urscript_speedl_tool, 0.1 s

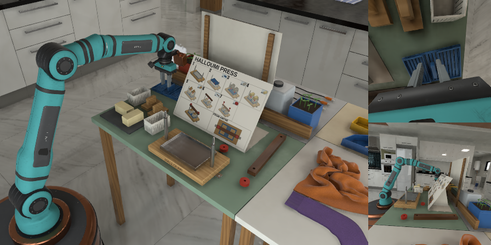R -94 845 1521, 0 100 0, -77 0 64, 32. Camera 913, 0 59 81, 100 0 0

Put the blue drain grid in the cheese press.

speedl(in_tool([-0.077, 0.013, 0.027, -0.01, -0.59, 0.00]), a=5)
rq_move(180)
